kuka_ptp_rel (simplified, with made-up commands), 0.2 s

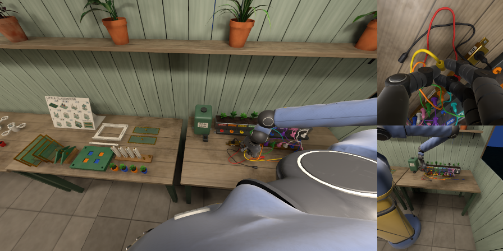R joints 57 92 -94 133 -62 -40 124, 376 -588 962, 15 -24 -96, 99 5 14, 0, tips 0 -11 175, 15 16 179, -15 -1 173. Torso joints 920. Base. Camera 124 -41 1734, 61 -26 -75, -40 -92 -1

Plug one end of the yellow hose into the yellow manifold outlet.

PTP_REL {A1 1.91, A2 0.59, A3 2.85, A4 -6.36, A5 0.61, A6 17.73, A7 -5.31}
